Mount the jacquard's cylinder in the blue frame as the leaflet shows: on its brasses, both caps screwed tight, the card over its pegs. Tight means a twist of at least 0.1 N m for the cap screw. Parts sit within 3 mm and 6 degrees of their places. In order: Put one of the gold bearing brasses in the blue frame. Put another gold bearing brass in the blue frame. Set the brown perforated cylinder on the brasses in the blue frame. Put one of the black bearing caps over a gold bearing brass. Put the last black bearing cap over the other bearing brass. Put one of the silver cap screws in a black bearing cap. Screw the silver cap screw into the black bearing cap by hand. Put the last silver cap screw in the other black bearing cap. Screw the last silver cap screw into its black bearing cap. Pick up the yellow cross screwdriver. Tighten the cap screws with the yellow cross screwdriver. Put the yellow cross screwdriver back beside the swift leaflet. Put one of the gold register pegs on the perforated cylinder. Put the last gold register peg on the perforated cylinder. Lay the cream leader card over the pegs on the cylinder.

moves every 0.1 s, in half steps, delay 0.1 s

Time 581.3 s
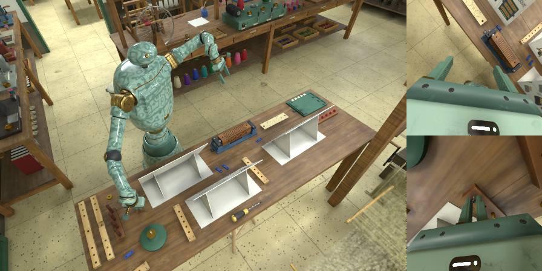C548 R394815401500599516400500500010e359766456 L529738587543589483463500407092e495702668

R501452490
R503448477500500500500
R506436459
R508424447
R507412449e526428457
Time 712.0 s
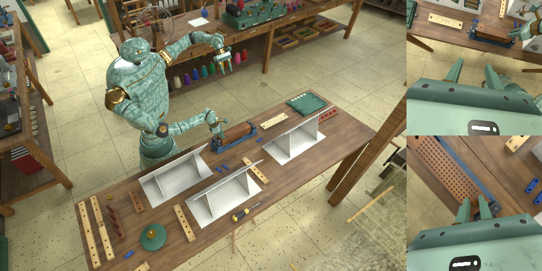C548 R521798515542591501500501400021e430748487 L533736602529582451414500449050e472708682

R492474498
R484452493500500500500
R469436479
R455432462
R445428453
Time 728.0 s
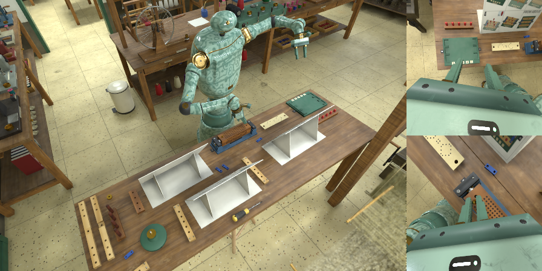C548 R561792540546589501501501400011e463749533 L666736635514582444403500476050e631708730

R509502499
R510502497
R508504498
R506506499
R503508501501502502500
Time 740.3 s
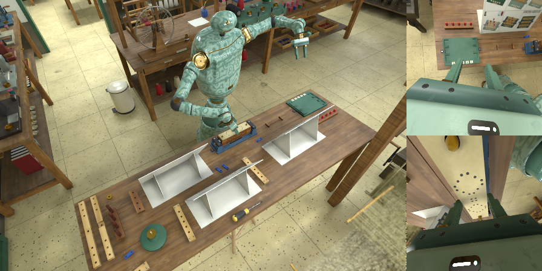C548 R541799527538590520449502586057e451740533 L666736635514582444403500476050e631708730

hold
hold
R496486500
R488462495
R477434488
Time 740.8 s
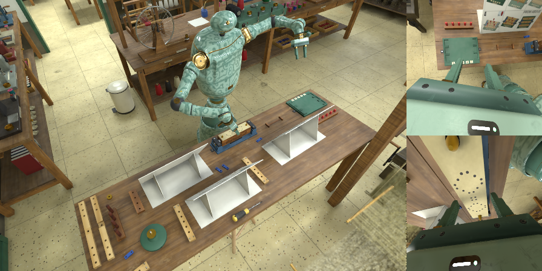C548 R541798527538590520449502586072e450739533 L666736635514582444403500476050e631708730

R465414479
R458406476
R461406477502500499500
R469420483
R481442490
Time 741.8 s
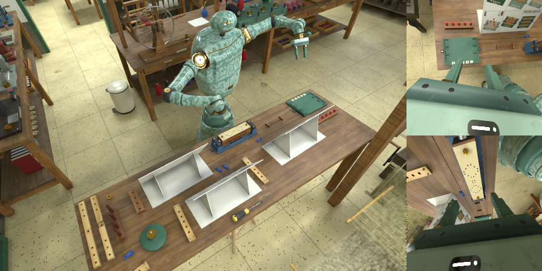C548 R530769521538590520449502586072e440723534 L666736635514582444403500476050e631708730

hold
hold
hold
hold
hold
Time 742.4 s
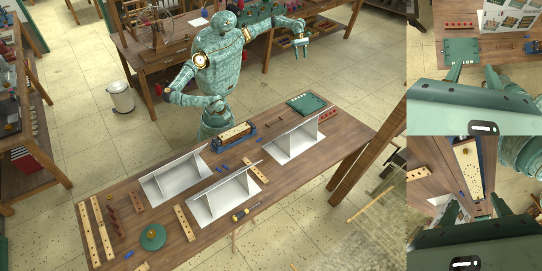C548 R530769521538590521449502586072e440723533 L666736635514582444403500476050e631708730

done
